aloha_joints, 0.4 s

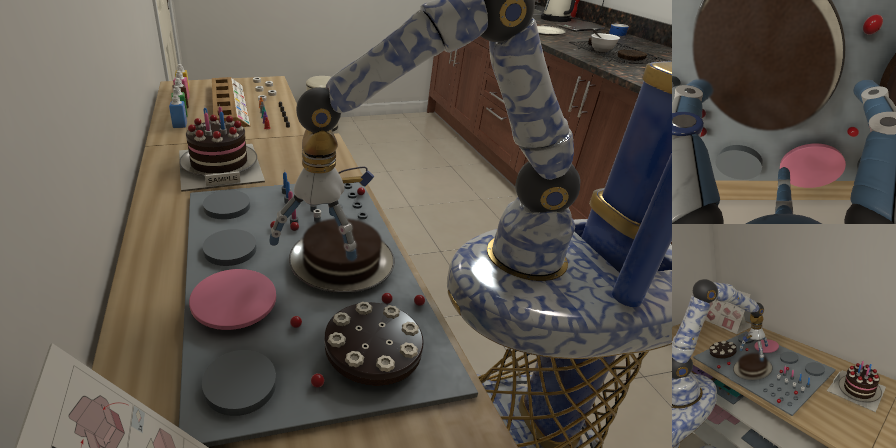R joints 18 20 13 106 -5 56 -64, 486 -58 102, -1 0 -100, 49 87 0, 142, tips 0 -89 142, 76 44 143, -76 44 143. Torso joints 494. Base. Camera 631 716 645, -19 -82 -55, -98 21 2
[0.315, 0.346, 0.219, 1.844, -0.089, 0.969, -1.117, 1.00, 0.000, -0.089, 0.142, 0.076, 0.044, 0.143, -0.076, 0.044, 0.143, 0.494, 0.000, 0.000, 0.000]

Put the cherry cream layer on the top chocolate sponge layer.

[0.192, 0.596, 0.219, 1.498, -0.138, 1.061, -1.002, 1.00, 0.000, -0.092, 0.140, 0.080, 0.046, 0.141, -0.079, 0.046, 0.141, 0.494, 0.000, 0.000, 0.000]
